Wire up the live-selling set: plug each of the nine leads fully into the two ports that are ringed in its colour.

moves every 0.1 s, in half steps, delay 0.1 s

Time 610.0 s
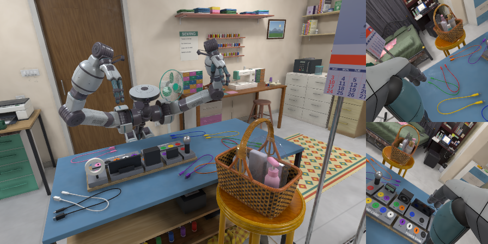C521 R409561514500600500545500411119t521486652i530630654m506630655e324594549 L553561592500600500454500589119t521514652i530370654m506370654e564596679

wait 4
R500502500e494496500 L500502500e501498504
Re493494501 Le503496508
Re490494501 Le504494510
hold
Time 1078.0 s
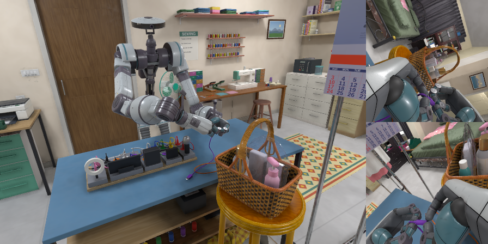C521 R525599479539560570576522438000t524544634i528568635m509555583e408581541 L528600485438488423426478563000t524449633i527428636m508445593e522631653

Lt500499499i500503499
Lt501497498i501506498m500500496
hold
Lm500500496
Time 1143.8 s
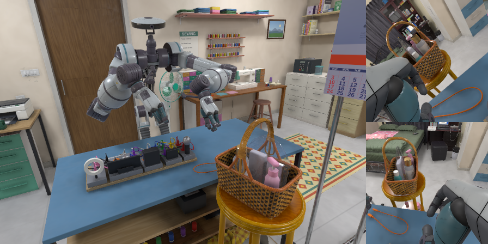C521 R476579465541587529530517406009t524537633i526579635m508554593e372586542 L533604488513599491468513594009t524463633i526421635m509446593e574552619

R600502485509508486500 L599596497494508508500e520540548
R600500485507508484500 L593604497493508510500e513540541
R593500486506506486500 L578602499494506508500
R581500487504506487500 L558598499
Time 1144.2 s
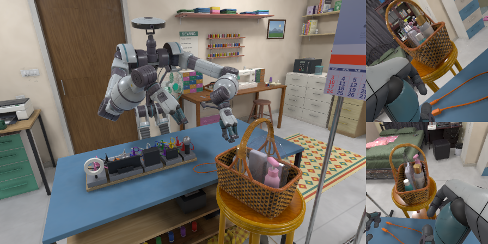C521 R497579463550580532528520406009t524537633i526579635m508554593e389586541 L554622488506599487474514595009t524463633i526421635m509446593e578559629

R562500492504506490500 L530580499499502501500
R541502493503504492500 L510558499
R521500496501502496500 L500532500
R507500499 L497514500
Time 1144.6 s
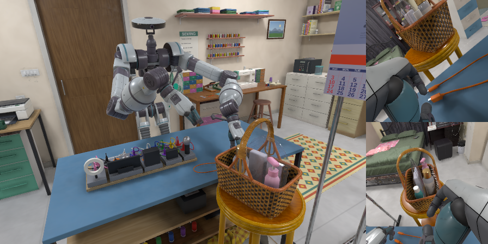C521 R512579461557575534527522406009t524537633i526579635m508554593e400584541 L562639488504599485475515596009t524463633i526421635m509446593e576566631

hold
R500502500
hold
hold
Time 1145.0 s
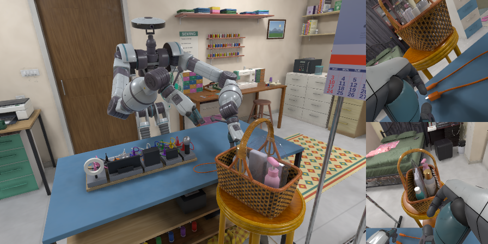C521 R512578461557575533527522406009t524537633i526579635m508554593e400584541 L562640488504599485475515596009t524463633i526421635m509446593e576567631

hold
R497500500
hold
hold
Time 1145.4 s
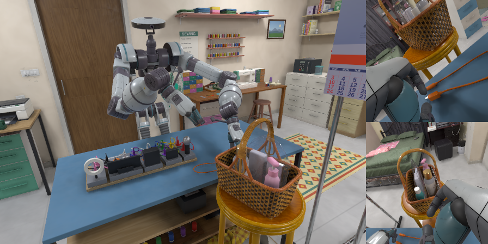C521 R512579461557575533526522406009t524537633i526579635m508554593e400584541 L562640488504599485475515596009t524463633i526421635m509446593e576567631

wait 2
L500502497500502500500
L500504492497504500500
L500506489497506500500
L499506490497506500500
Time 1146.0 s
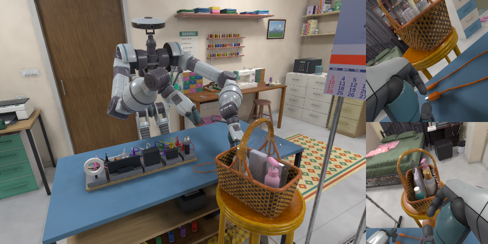C521 R512579461557575533526522406009t524537633i526579635m508554593e400585541 L562640487504599484477516596009t524463633i526421635m509446593e576567630

L499504490497506500500
L499504490497506500500e499494493
L499506490497506500500
L499504490497506500500
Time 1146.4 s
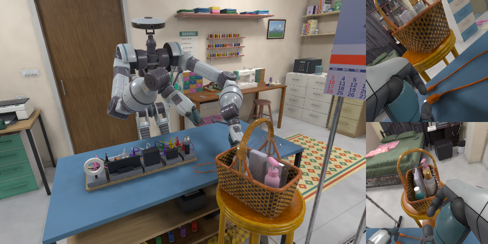C521 R512579461557575533526522406009t524537633i526579635m508554593e400585541 L562641485503598483480517596009t524463633i526421635m509446593e575567629

L499510493499506499500
L500510492499506499500
L499510493
L499510496
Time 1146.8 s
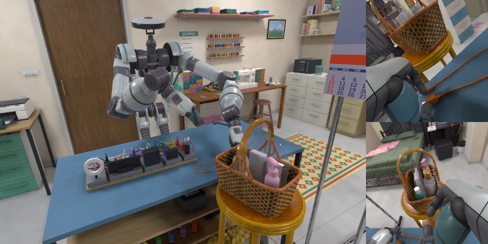C521 R512579461557575533526522406009t524537633i526579635m508554593e400585541 L562643483503598482485519597009t524463633i526421635m509446593e574567628

L500510500
L501512501
L501512499
L500512500
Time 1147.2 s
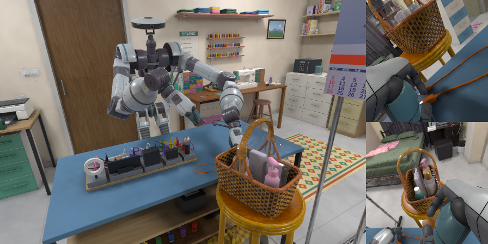C521 R512579461557575533526522406009t524537633i526579635m508554593e400585541 L561645482503598481485519597009t524463633i526421635m509446593e574568627

L500512500
L500500500
hold
hold
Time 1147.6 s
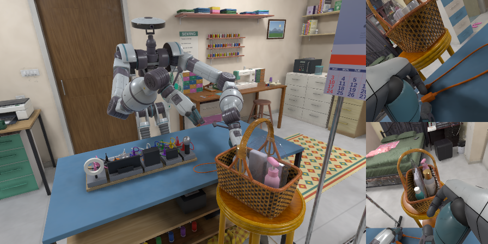C521 R512578461557575533527522406009t524537633i526579635m508554593e400585541 L561646483503598481485519597008t524462632i526421635m509446593e573568627

hold
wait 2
Lt500500501i500501500
Lt500496500i500505500
hold
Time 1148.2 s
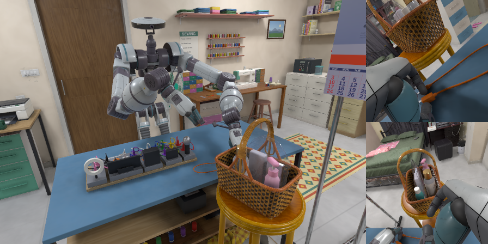C521 R512579461557575533527522406009t524537633i526579635m508554593e400585541 L561646482503598481485519597009t524462633i526421635m509446593e573568627

Lt500496500i501505500
Lt500497500i501505500
Li501505500
Lt500497500i500505500
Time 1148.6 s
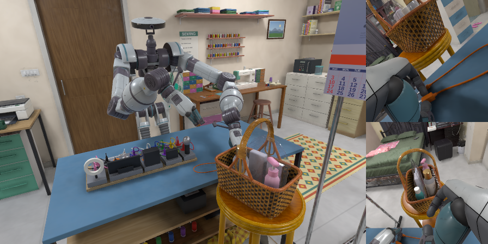C521 R512579461557575533527522406009t524537633i526579635m508554593e400585541 L561646482503598481485519597002t524458633i527427636m509446593e573568627

L500502500t500500499i500501499
Lt500498498i500502498m500500497
L500504500t501498498m500501496
L500504500t501497499i501504499
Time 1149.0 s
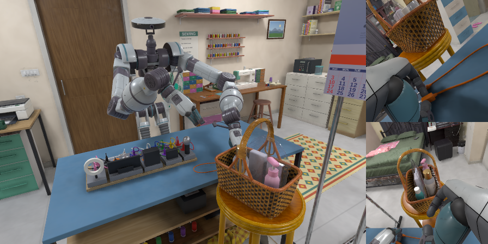C521 R512579461557575533527522406009t524537633i526579635m508554593e400585541 L561646482503598481485519597000t524458633i527429635m509446593e573568627

Lm500500496
L500504500m500500496
Li500503499m500500496
Lm500500496
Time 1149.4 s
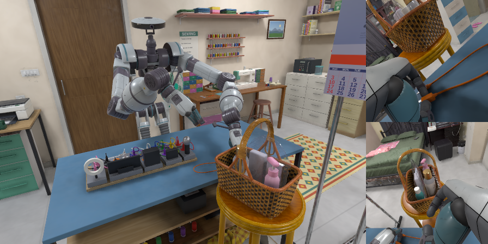C521 R512579461557575533527522406009t524537633i526579635m508554593e400585541 L561646482503598481485519597000t524457633i528430635m509446587e573569627

hold
Lm500500497
Lm500499497
hold
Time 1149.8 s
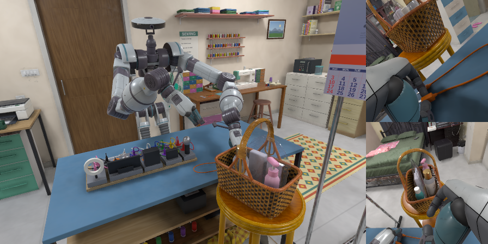C521 R512579461557575533527522406009t524537633i526579635m508554593e400585541 L561646482503598481485519597000t524457633i527430635m509446582e573569627

L500502500
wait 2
L501504499
hold
L500504500
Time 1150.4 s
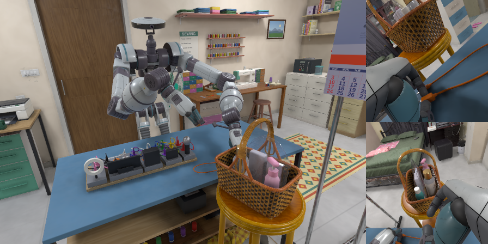C521 R512579461557575533527522406009t524537633i526579635m508554593e400585541 L561646482503598481485519597000t524457633i527430635m509445581e573569627

hold
hold
R503502500503504503500 L500486500t501496499
R506504503506508506500 L499464499t501494498i501505498m500500499
R508506506510514507500 L484434493500498506500
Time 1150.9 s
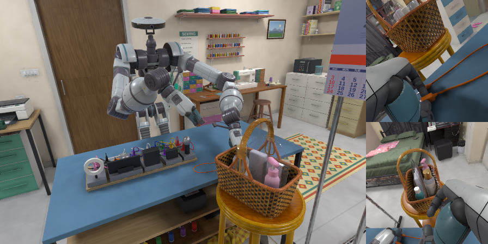C521 R512579461557575533526522406009t524537633i526579635m508554593e400585541 L561646482503598481485519597000t524457633i527430635m509445581e573568627

R510508510514518511500 L468418487503498514500t501493497i501506497m500499498
R510512510518522513500 L453412482511496534500
R513512510520524514500 L448412476515492552500e492460466
R514516509521524513500 L445418476517490565500e486472466
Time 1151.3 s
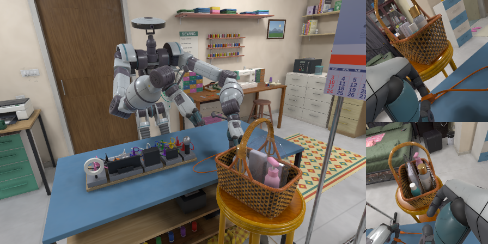C521 R514580462556576534513532406009t524537633i526579635m508554593e404583540 L555631480493598484482515597000t524457633i527430635m509444579e575563625

R517516509523524511500 L443420474517492568500
R517518511523522509500 L442420476514492568500
R521522513518518507500 L442422476511490568500
R524526516511512506500 L448432482508490559500
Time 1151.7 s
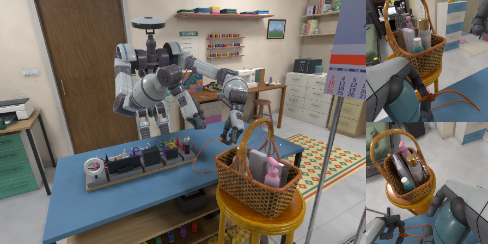C521 R517583464557574536494547412009t524537633i526579635m508554593e410580540 L542613475451587492473494596000t524457633i527430635m509444579e571559619

R528528517e507502501 L456444484506494551500
R523524514e494500497 L469460489503496537500
R513518507e489496494 L482476493501496524500
R507508504e494496497 L490486496500498511500
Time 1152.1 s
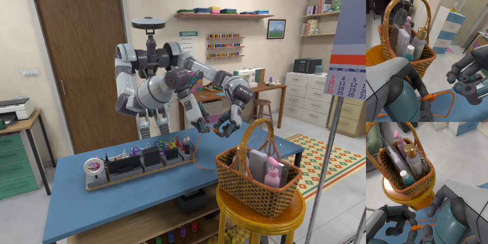C521 R522589468557574536488551415009t524537633i526579635m508554593e413581541 L532601472424564492473480594000t524457633i527430635m509444579e567563615

L496496499
hold
hold
hold
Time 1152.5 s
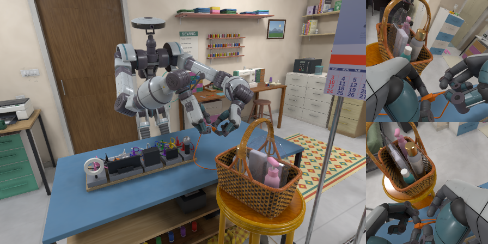C521 R523590468557574536488551415009t524537633i526579635m508554593e412580541 L530599471421560492474478594000t524457633i527430635m509444579e566564615

hold
R503500503499504504500
R507502504497510508500
R510502507496514513500
R511504509496514516500
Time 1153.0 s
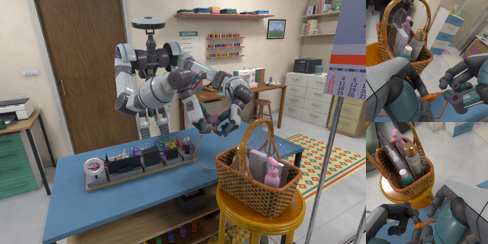C521 R524590468555577532481549415009t524537633i526579635m508554593e414579541 L530599471421560492474478594000t524457633i527430635m509444579e566564615

R511506509497512514500e513486496
R511510506499508510500e506486494
R508512503499504504500e499488493
R507510504e494490494
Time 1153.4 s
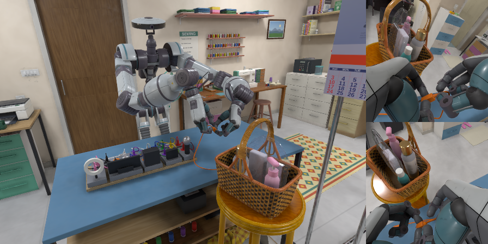C521 R526592470551581528473546415009t524537633i526579635m508554593e416577540 L531599471421560492474478594000t524457633i527430635m509444579e566564615

R503506503e494494497
Re499498499
hold
hold
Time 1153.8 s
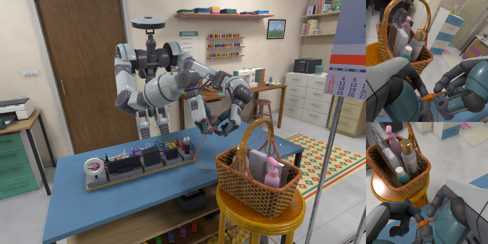C521 R526593470552581527473546415009t524537633i526579635m508554593e415576539 L530599471421560492474478594000t524457633i527430635m509444579e566564615

hold
Rt500501500i500499500
Rt500505500i500495500
hold
Ri500495500
Rt500503500i500495500
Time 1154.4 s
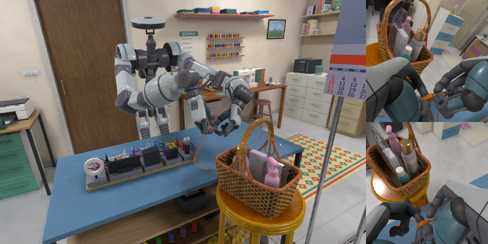C521 R526593470552581527473546415002t524542633i527575635m508554593e415576539 L530599471421560492474478594000t524457633i527430635m509444579e566564615

Ri500495500
Rt500503500i500495500
Rt500504500i500495500
Rt500504500i500495500
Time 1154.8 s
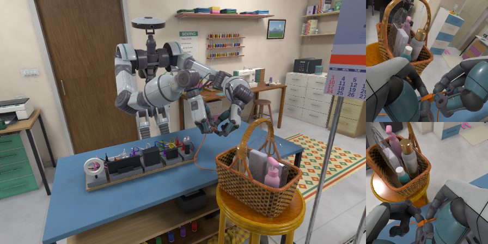C521 R526593470552581527473546415000t524544633i527570635m508554593e415576539 L530599471421560492474478594000t524457633i527430635m509444579e566564615

Rt500504500i500500499
Rt500505499i500501499
Rt500502499i500497499
Rt501503498i501494498m500500497
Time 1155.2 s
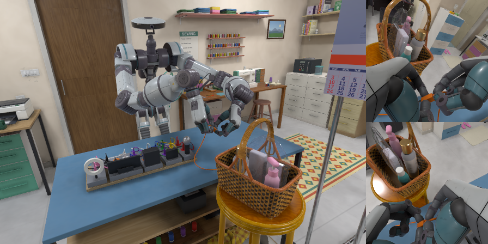C521 R526593470552581527473546415000t524547634i527569636m508554593e415576539 L530599471421560492474478594000t524457633i527430635m509444579e566564615

Rm500499496
Ri501494497
Rt500504497i501494497m500500496
Rt500505497m500500496
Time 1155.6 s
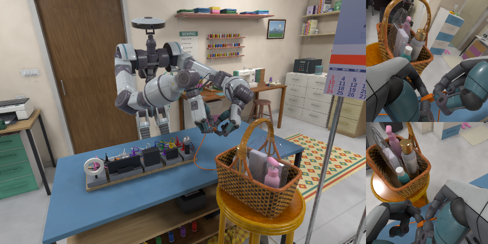C521 R526593470552581527473546415000t524547634i527568636m508554590e415576539 L530599471421560492474478594000t524457633i527430635m509444579e566564615

Rt501506497i502493497m500500496
Rm500500496
Rm500500496
Ri500493496m500500496
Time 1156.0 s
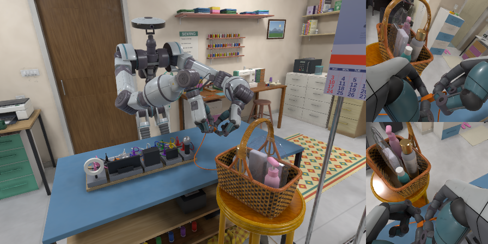C521 R526593470552581527472546415000t524547633i528567636m508554585e415576539 L531599471421560492474478594000t524457633i527430635m509444579e566564615

Rm500500497
Rm500501497
hold
Rm500502498
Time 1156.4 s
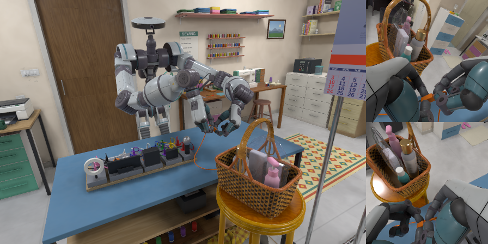C521 R526593470552581527472546415000t524547633i527567636m509555580e415576539 L531599471421560492474478594000t524457633i527430635m509444579e566564615

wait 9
Lt501496499i500504499
Lt500499500i500501500
Lt500501500i500499500
hold
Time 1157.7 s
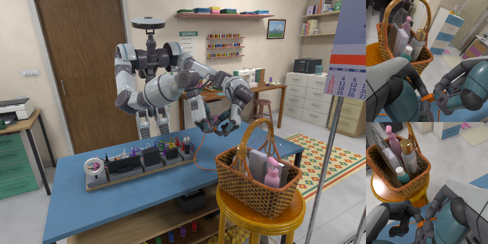C521 R526593470552581527473546415000t524547633i527567636m509556578e415576539 L531599471421560492474478594000t523457633i527430636m509444579e566564615

Lt500501499i500499499
Li500499500
Lt501504500i500496500
Lt501507500i499492500m500501505
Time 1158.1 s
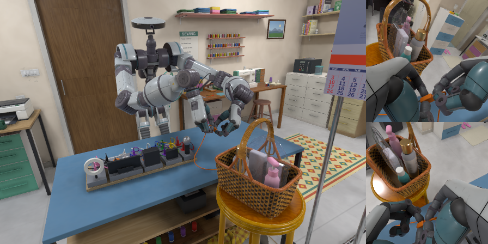C521 R526593470552581527473546415000t524547633i527567636m509556578e415576539 L530599471421560492474478594002t523459633i527429635m509444579e566564615

R500500500 Lt501507501m500502509
Lt500502500m500502509
Rt500505497i501495497 Lt500498500m500500507
Rt500503498i501496498 Lt500497500m500500505
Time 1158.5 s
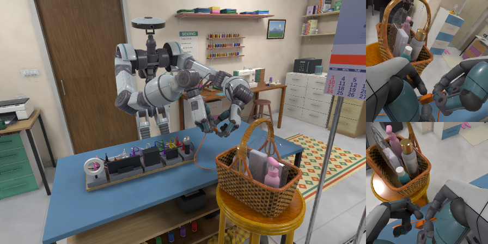C521 R526593470552581527473546415000t524547633i527567636m509556578e415576539 L530599471421560492474478594012t524465633i526421635m509446587e566564615

Rm500499502 L504500501m500500504
Rt500503499m500499503 L520500506
Rm500499503 L540504509
L558520510501500496500
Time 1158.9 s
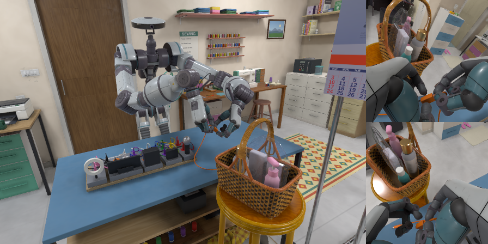C521 R526593470552581527473546415000t524546633i528567636m509555580e415576539 L532599472421561492474478594009t524463633i526421635m509446592e566564615

L565538511501502484500e507492501
L558550510503506463500e510476499
L549552507503508446500e511464494
L540554506503510438500e509462492
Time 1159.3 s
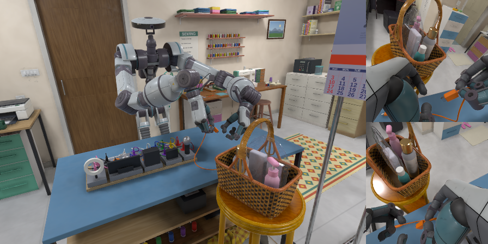C521 R527593470552581527473546415000t524546633i528567636m508555582e415576539 L544606474428569494473480594009t524463633i526421635m509446592e568562616

L538558507503510435500
L538560507503510435500
L538562507502510436500
L538564507499510436500
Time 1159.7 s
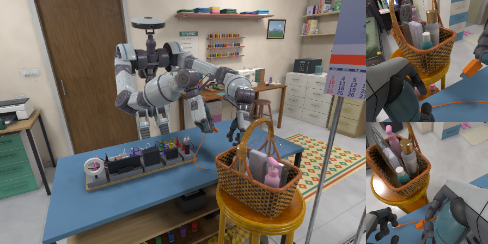C521 R526593470552581527473546415000t524546633i528567636m508555582e415576539 L554619476464593500473490596009t524463633i526421635m509446592e569556615

L533570507499510445500
R500500500 L527574507499506467500e494512497
L523572506
L516558504500500497500
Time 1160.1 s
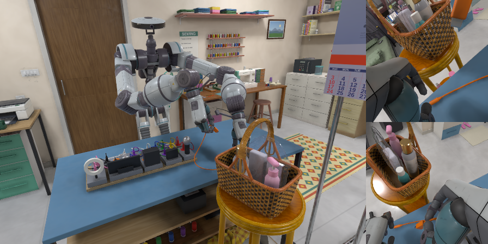C521 R526593470552581527473546415000t524546633i528567636m508555582e415576539 L562633477498600500477499597009t524463633i526421635m509446592e568556614

L504538501
L499516499
hold
hold
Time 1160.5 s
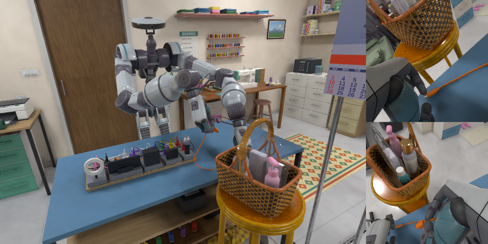C521 R527593470552581527473546415000t524546633i528567636m508555582e415576539 L564641478500600501477499597009t524463633i526421635m509446592e567560614

hold
hold
L500502497
L501502493500498500500
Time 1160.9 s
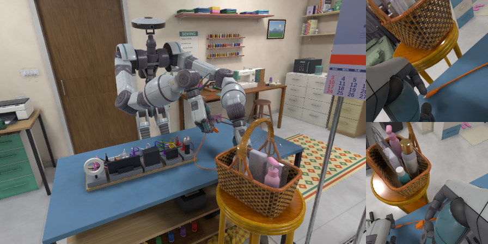C521 R526593470552581527473546415000t524546633i528567636m508555582e415576539 L564641478500600500477499597009t524463633i526421635m509446592e566560614

L501504490
L501504490
L501506490
L500504489499498499500
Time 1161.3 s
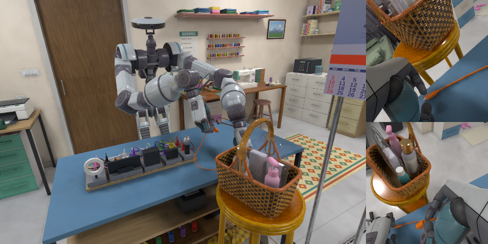C521 R526593470552581527473546415000t524546633i528567636m508555582e415576539 L564642476500600501476499597009t524463633i526421635m509446592e565560612

L500506489
L499504490
L501506490
L503508492500498500500
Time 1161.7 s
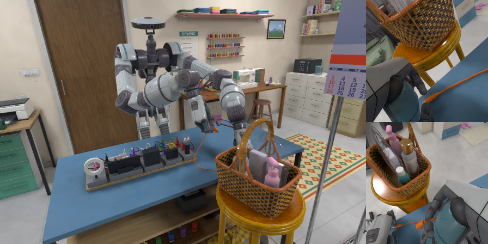C521 R526593470552581527473546415000t524546633i528567636m508555582e415576539 L564643474500600500476500597009t524463633i526421635m509446592e563561610

L500510494
L500512497
L500510497
L500510500
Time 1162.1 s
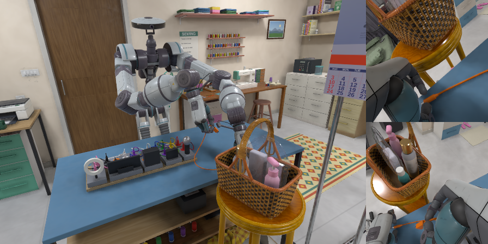C521 R526593470552581527473546415000t524546633i528567636m508555582e415576539 L565646473500600500475500597009t524463633i526421635m509446592e560562608

L500510500
L500512500
L501512499
L500500500i500500501
